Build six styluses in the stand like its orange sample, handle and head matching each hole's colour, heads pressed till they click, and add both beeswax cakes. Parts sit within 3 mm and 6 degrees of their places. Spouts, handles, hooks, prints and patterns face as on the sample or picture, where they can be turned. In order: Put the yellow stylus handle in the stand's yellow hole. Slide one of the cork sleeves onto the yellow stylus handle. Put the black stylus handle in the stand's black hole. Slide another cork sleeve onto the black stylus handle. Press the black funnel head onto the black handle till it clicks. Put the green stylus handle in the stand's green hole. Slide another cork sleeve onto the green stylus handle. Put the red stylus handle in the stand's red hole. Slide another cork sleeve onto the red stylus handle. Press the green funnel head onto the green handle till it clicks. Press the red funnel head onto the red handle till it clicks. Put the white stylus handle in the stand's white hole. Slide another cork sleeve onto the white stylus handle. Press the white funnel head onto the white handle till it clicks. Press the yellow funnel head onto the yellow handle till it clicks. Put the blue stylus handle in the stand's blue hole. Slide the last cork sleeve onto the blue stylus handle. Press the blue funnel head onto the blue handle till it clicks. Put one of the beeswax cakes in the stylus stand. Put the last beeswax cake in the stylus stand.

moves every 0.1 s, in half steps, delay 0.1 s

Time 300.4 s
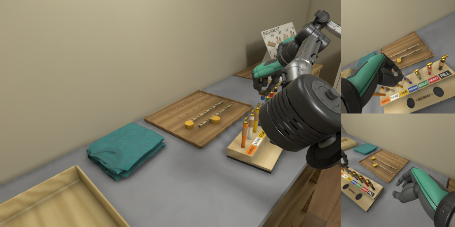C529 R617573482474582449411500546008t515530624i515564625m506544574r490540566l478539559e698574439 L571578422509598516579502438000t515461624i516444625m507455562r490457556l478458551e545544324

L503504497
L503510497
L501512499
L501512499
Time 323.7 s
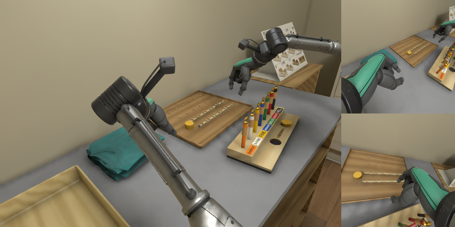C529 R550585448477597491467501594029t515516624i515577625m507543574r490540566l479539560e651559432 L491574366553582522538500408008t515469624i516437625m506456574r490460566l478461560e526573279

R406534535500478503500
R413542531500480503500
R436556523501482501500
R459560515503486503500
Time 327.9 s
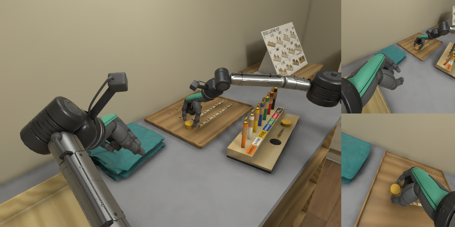C529 R509612440478597486446500584029t515516624i515577625m507543574r490540566l479539560e618575413 L473574350553582522538500408008t515469624i516437625m506456574r490460566l478461560e508573263

R500508500
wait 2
R501498499
hold
Rt501503500i500497500
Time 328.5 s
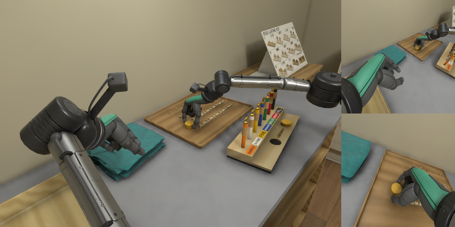C529 R509614440478597486446500584029t515516624i515577625m507543574r490540566l479539560e618576413 L473574350553582522538500408008t515469624i516437625m506456574r490460566l478461560e508573263

Rt501505500i500495500
Ri500495500
Rt500505500i500495500
Rt500504500i500495500
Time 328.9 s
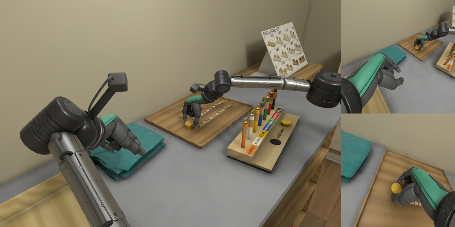C529 R509614440478597486446500584022t515521624i515572626m507543574r490540566l479539560e618576413 L473574350553582522538500408008t515469624i516437625m506456574r490460566l478461560e508573263

Rt500504500i500495500
Rt499500500i500499500
Rt500505499i500495499m500500499l500500499
Rt501509498i501491498m500500497r500500498l500500497
Rt501512497i501488497r500500497l501500497
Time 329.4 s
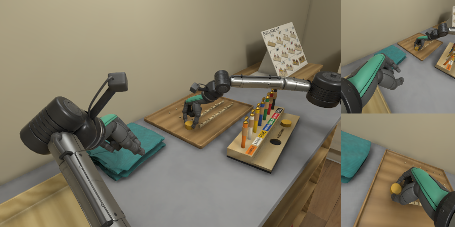C529 R509614440478597486446500584019t515522625i515570626m507543574r490540566l479539559e618575413 L473574350553582522538500408008t515469624i516437625m506456574r490460566l478461560e508573263

R500496500m500500497
R500486500t501512498i502488497m500500497r500500497l501501498
R501474499i502488497m500500497r500500497l500500498
R504460496500502500500m500500497l500500498
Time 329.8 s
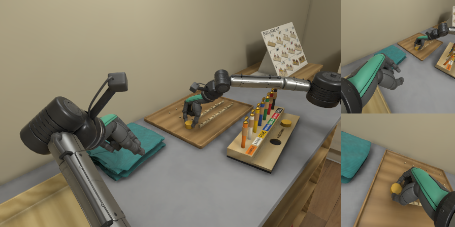C529 R509612440478597486446500584018t515523624i515569625m507543570r491540562l479540556e618575412 L473574350553582522538500408008t515469624i516437625m506456574r490460566l478461560e508573263

R509446494500506500500m500500497r500500497l500500498
R526434486500510500500e520460503
R547428477500514500500m500500497r500500497l500501498e542450512
R568436467500516500500
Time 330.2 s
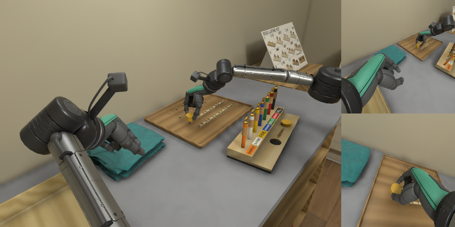C529 R513600438477597487451500587018t515523624i516569625m507543567r491540559l479540554e622567413 L473574350553582522538500408008t515469624i516437625m506456574r490460566l478461560e508573263

R580446459500516500500
R586454456499516499500m500501498r499501499l500501498
R587454455499516499500
R589456453499516499500e565470510
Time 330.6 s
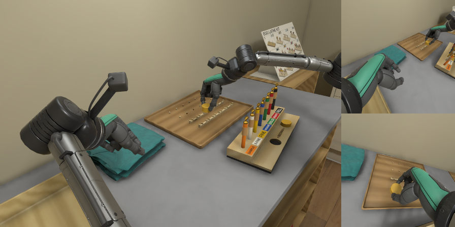C529 R530589429475596491462499593018t515523624i516569625m507544564r490540557l478541552e637560418 L473574350553582522538500408008t515469624i516437625m506456574r490460566l478461560e508573263

R589454453499516499500m500501499r500502499e558466502
R588454456499516496500
R588456456499516496500
R587456455499518499500
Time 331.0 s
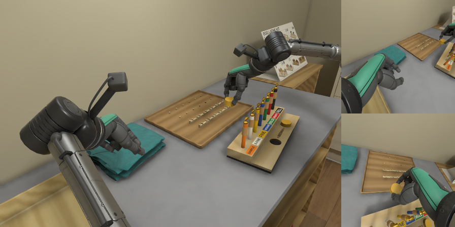C529 R549579419474596494474499597019t515523624i516569625m507545563r490542556l478542551e649555418 L473574349553582522538500408008t515469624i516437625m506456574r490460566l478461560e508573263

R587456455499518499500
R589458453499516499500e545476489
R589466453499516499500e548478490
R583500456499516499500e544494497
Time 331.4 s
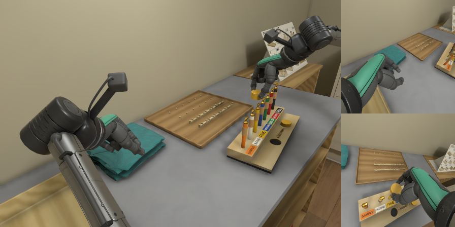C529 R565571411473596496485499599019t515523624i516569625m507545563r490542556l478542551e657551418 L473574350553582522538500408008t515469624i516437625m506456574r490460566l478461560e508573263

R570540463499516499500e537510503
R544576477499516496500e520520509
R519596490499518496500e504522513
R506606497499518499500
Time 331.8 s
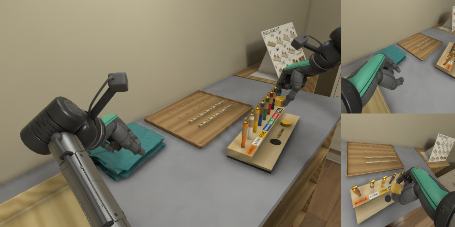C529 R579578403473596500497500600019t515523624i516569625m507545563r490542556l478542551e665553418 L473574349553582522538500408008t515469624i516437625m506456574r490460566l478461560e508573263

R503602497500516500500
R501592499499514499500
R501578499499510499500
R501556499500506500500e491512506
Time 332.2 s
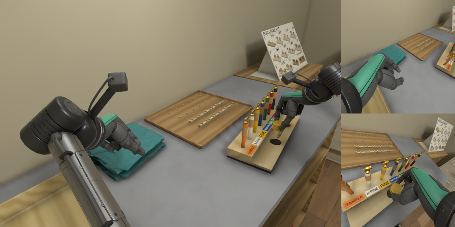C529 R580602403474597502510500599019t515523624i516569625m507545563r490542556l478542551e661560422 L473574350553582522538500408008t515469624i516437625m506456574r490460566l478461560e508573263

R501536499500504500500
R500516500
R500506500
hold
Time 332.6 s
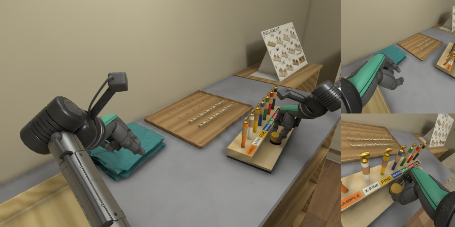C529 R580609403474597503513500599019t515523624i516569625m507545563r490542556l478542551e660561422 L473574349553582522538500408008t515469624i516437625m506456574r490460566l478461560e508573263

hold
R501500499
R501504501
R501508501
R501508501
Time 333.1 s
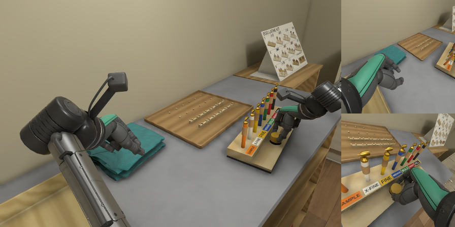C529 R580609403474597503513500599019t515523624i516569625m507545563r490542556l478542551e660561422 L473574349553582522538500408008t515469624i516437625m506456574r490460566l478461560e508573263

R500506500
R501506499
R501506499
R500504500
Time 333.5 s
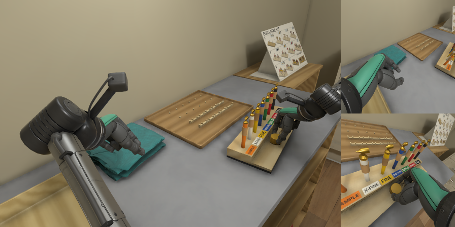C529 R580611403474597503513500599019t515523624i516569625m507545563r490542556l478542551e660562422 L473574349553582522538500408008t515469624i516437625m506456574r490460566l478461560e508573263

R500502500
hold
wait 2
R501500499
R500502500
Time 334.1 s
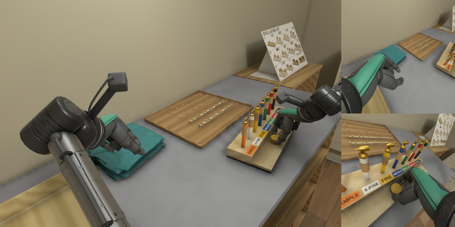C529 R580612403474597503513500599019t515523624i516569625m507545563r490542556l478542551e660562422 L473574350553582522538500408008t515469624i516437625m506456574r490460566l478461560e508573263

R500504500
R500504500
hold
R501502499
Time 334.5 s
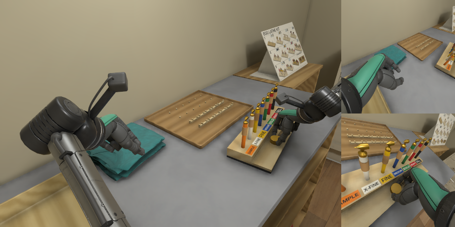C529 R580613403474597503513500599019t515523624i516569625m507545563r490542556l478542551e660563423 L473574350553582522538500408008t515469624i516437625m506456574r490460566l478461560e508573263

hold
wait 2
R500498500t501506499i500494499
Rt500501500i500499500
R500496500t500499500i500501500
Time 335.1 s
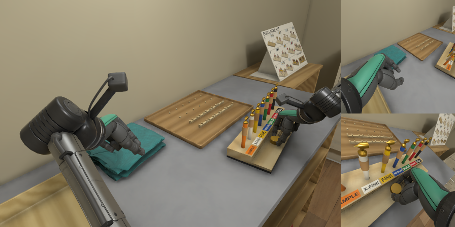C529 R580613403474597503513500599019t515523625i515569625m507545563r490542556l478542551e660563423 L473574350553582522538500408008t515469624i516437625m506456574r490460566l478461560e508573263

R501494499t500498500i501502500
R504486499t500498500i500502500
R508476500t500497500i500503500
R518464496t500496500i500504500m500499504r500500503l500499503
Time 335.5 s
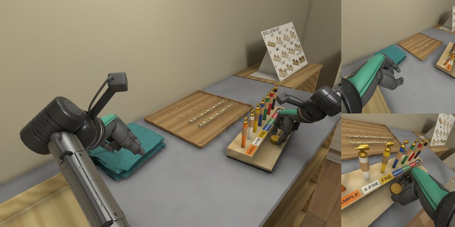C529 R581611403474597503513500599023t515521625i516572626m507545563r490542556l478542551e661562422 L473574350553582522538500408008t515469624i516437625m506456574r490460566l478461560e508573263

R531454489t500497500m500499506r500499504
R548448484i500502500r500497505l501498506e544484491
R561446480m499500506r500499505l500499504e554482487
R557454481m499500506r500500504
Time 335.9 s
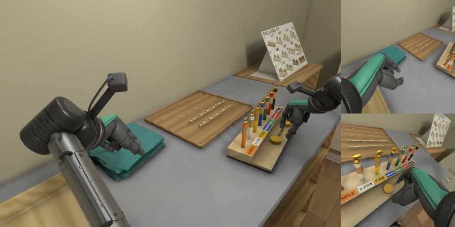C529 R589601401474596503513500599027t515518625i516575626m507544568r490540561l479540555e670559420 L473574350553582522538500408008t515469624i516437625m506456574r490460566l478461560e508573263

R534474489r500501503l500500502
R511492497r500500502
R500498500r500500502l501500502
hold
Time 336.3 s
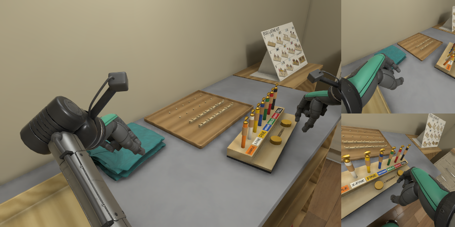C529 R595596399474596503513500599028t515517625i515575626m506544574r490541564l478539558e674558420 L473574349553582522538500408008t515469624i516437625m506456574r490460566l478461560e508573263

hold
R500494508500494500500t500504500i500497500l500500501
R497490520500488500500t500509500i500491500
R495484532499482499500t500503500i500496500
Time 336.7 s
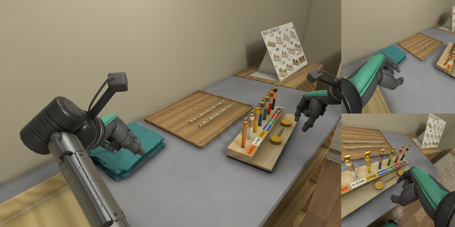C529 R595595399474597503511500599027t515518625i515575626m506544574r490541566l479539559e674559420 L473574349553582522538500408008t515469624i516437625m506456574r490460566l478461560e508573263

R495478541500476497500t500506499i500494499m500500499r500500499l500500499
R495474549501470499500t500502500m500500501r500499500l500499500
R492472555501466499500t500505500i500495500
R492470558501466499500i499497500r500500501l500500501
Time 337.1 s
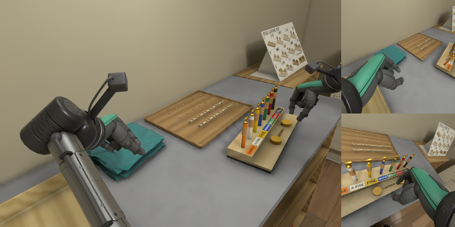C529 R594591408476597498494500600016t515525624i516568625m506544573r490540565l478539559e682564419 L473574349553582522538500408008t515469624i516437625m506456574r490460566l478461560e508573263

R492468558503466497500t499504500i499497501
R491468556503464497500t500504499i500498499l501500500
R491470556501464499500t500508498i501493498m500500498r500500498l501500498
R491470556501464499500t500501500i500499500m501500500r499500500l501500500
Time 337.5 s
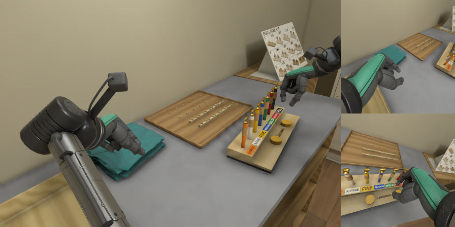C529 R592585420479598493468500595010t515529624i515565626m506544574r490540566l479539560e688568419 L473574350553582522538500408008t515469624i516437625m506456574r490460566l478461560e508573263

R491470556503464497500
R491470556503464497500m500500501r500500501l500500501e497496500
R492472555503466497500
R493472548503470500500t500499500
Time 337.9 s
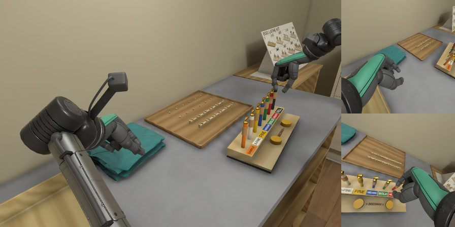C529 R590578434485598488441501581009t515530624i515564626m507544574r490540566l479539560e687569419 L473574350553582522538500408008t515469624i516437625m506456574r490460566l478461560e508573263

R494480539503476500500
R495498527503484500500
R498512513501490499500
R501512504
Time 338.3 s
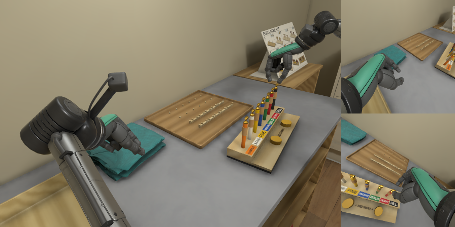C529 R588575442488598487429500570009t515530624i515564626m506544574r490540566l479539560e686569420 L473574350553582522538500408008t515469624i516437625m506456574r490460566l478461560e508573263

hold
hold
hold
R500512500
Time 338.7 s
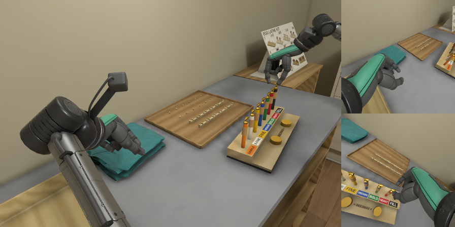C529 R589576442488599487428500570009t515530624i515564626m506544574r490540566l479539560e686570420 L473574349553582522538500408008t515469624i516437625m506456574r490460566l478461560e508573263

R500526500500498503500
R501530499
R501526499500500500500
R501522499
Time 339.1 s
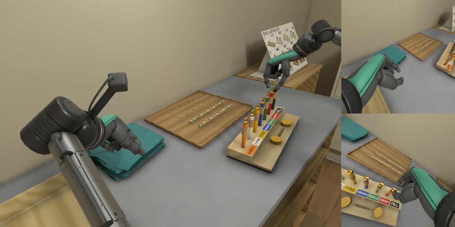C529 R589582442487598487428500569009t515530624i515564626m506544574r490540566l479539560e688572419 L473574350553582522538500408008t515469624i516437625m506456574r490460566l478461560e508573263

R500516500
R500508500
hold
hold
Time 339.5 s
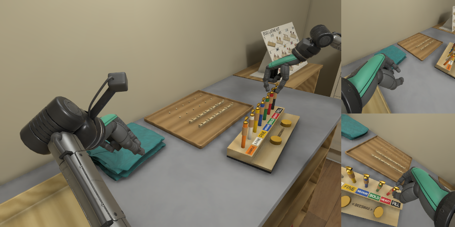C529 R589585442488598487428500569009t515530624i515564626m506544574r490540566l479539560e689573419 L473574350553582522538500408008t515469624i516437625m506456574r490460566l478461560e508573263

hold
Rt500505500i500495500
hold
Ri500494500
Rt500504500i501494500
Rt500504500i501494500
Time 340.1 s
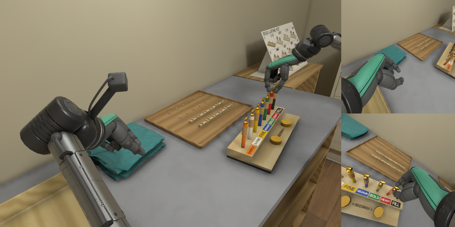C529 R589584442488598487428500569002t515534624i516559626m506544574r490540566l479539560e689573419 L473574350553582522538500408008t515469624i516437625m506456574r490460566l478461560e508573263

Rt500504500i501494500
Rt500501499i500497499
Rt501505498i501494497m500500498r500500498l500500498
Rm500500497r500500497l500500497
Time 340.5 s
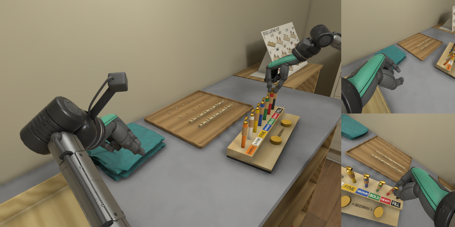C529 R589584442488598487428500569000t515536625i516555627m506544574r490540566l479539560e689573419 L473574349553582522538500408008t515469624i516437625m506456574r490460566l478461560e508573263

Rt501507498i501497498m500500497
Rm500500497r500500497l501500497
Rm500500497r500500497l501501498
hold
